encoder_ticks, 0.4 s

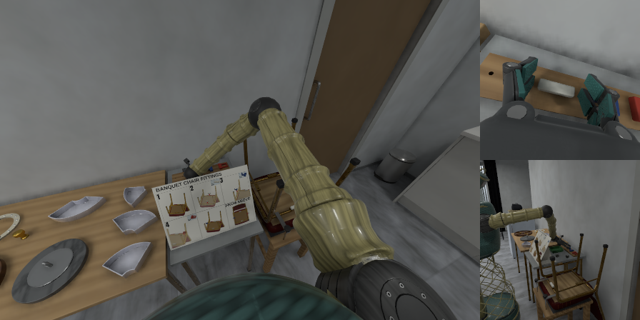R joints 101 17 39 90 30 49 123, 943 -95 786, 79 -8 -61, -10 -99 0, 84. Torso joints 658. Camera 126 -38 1516, 68 -34 -65, -44 -90 0
3195,2243,2489,3072,2390,2605,3451,84,658

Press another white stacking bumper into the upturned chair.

3195,2243,2489,3072,2391,2605,3451,57,658
